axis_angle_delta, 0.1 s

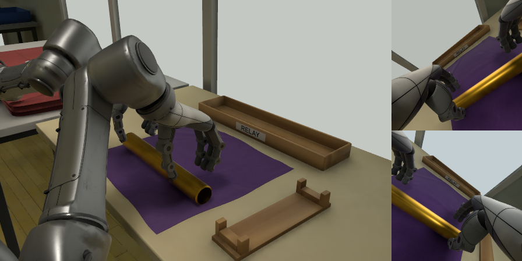R 542 -126 56, 0 0 -100, 100 0 0, 50, tips 13 18 134, 25 84 136, 7 84 136, -12 84 131. L 543 65 56, 0 0 -100, -100 1 0, 49, tips 13 -18 134, 25 -83 135, 7 -83 136, -11 -84 132. Base. Camera 216 -598 390, 54 73 -42, 80 -60 -2

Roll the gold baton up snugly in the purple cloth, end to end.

right position: -2.2 -0.3 1.7; rotation: -0.30 0.95 -0.10 0.2; gripper: 5.0; thumb: 0.0 0.0 0.0; index: 0.0 0.0 0.0; middle: 0.0 0.0 0.0; ring: 0.0 0.0 0.0
left position: -2.3 0.6 1.8; rotation: 0.62 0.78 -0.06 0.2; gripper: 4.9; thumb: 0.0 0.0 0.0; ring: 0.0 0.0 0.0
base: 0.0 0.0 0.0
